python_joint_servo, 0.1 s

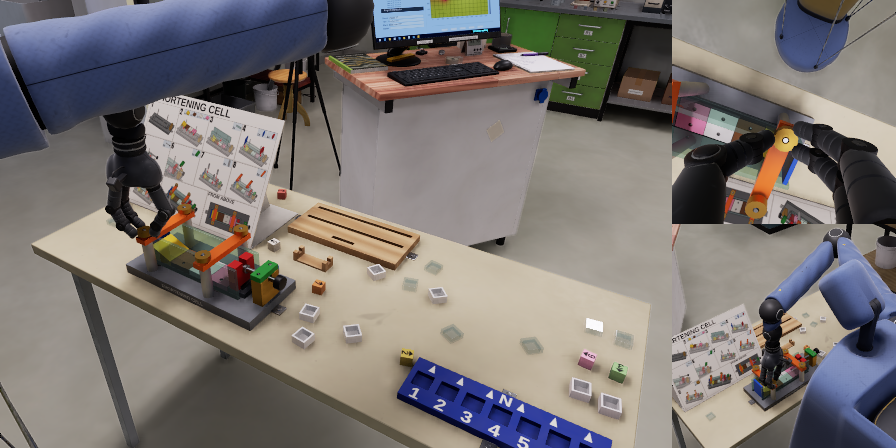R joints 99 30 -108 133 -73 -3 86, 514 -73 135, -1 3 -100, -26 96 3, 21, tips 0 -23 176, 15 20 178, -15 20 177. Torso joints 785. Base. Camera -103 -864 727, 75 40 -53, 48 -88 2
arm.servo_j([1.726, 0.529, -1.882, 2.330, -1.283, -0.059, 1.503])
arm.gripper.move(0.021)
arm.move_thumb(0.000, -0.023, 0.176)
arm.move_index(0.015, 0.020, 0.178)
arm.move_middle(-0.015, 0.020, 0.177)
torso.move(0.785)
base.move(0.000, 0.000, 0.000)

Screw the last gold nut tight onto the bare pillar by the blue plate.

arm.servo_j([1.723, 0.533, -1.876, 2.342, -1.286, -0.082, 1.904])
arm.gripper.move(0.006)
arm.move_thumb(0.000, -0.010, 0.171)
arm.move_index(0.015, 0.010, 0.174)
arm.move_middle(-0.015, 0.010, 0.174)
torso.move(0.784)
